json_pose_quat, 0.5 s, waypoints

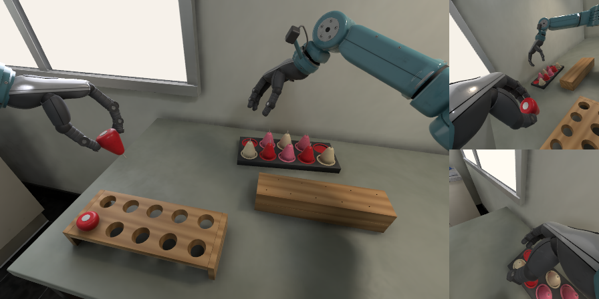R 654 -252 187, -21 53 -82, 97 2 -24, 66, tips 16 6 125, 21 87 126, 4 87 126. L 561 95 225, -13 -39 -91, -66 72 -21, 33, tips 15 -21 124, 24 -69 125, 6 -69 125. Base. Head -16 38. Camera 191 -24 441, 76 -22 -61, -28 -96 0
{"right": {"position": [0.654, -0.252, 0.187], "rotation": [0.280, -0.690, -0.658, -0.112], "gripper": 0.066, "thumb": [0.016, 0.006, 0.125], "index": [0.021, 0.087, 0.126], "middle": [0.004, 0.087, 0.126]}, "left": {"position": [0.561, 0.095, 0.225], "rotation": [0.131, 0.335, -0.919, 0.162], "gripper": 0.033, "thumb": [0.015, -0.021, 0.124], "index": [0.024, -0.069, 0.125], "middle": [0.006, -0.069, 0.125]}, "base": [0.000, 0.000, 0.000], "head": [-0.281, 0.662]}

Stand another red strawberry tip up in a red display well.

{"right": {"position": [0.627, -0.215, 0.203], "rotation": [0.454, -0.688, -0.537, -0.181]}, "left": {"position": [0.559, 0.041, 0.283], "rotation": [0.255, 0.346, -0.845, 0.319], "gripper": 0.018, "thumb": [0.016, -0.037, 0.120], "index": [0.023, -0.060, 0.123], "middle": [0.006, -0.060, 0.122]}, "head": [-0.283, 0.660]}
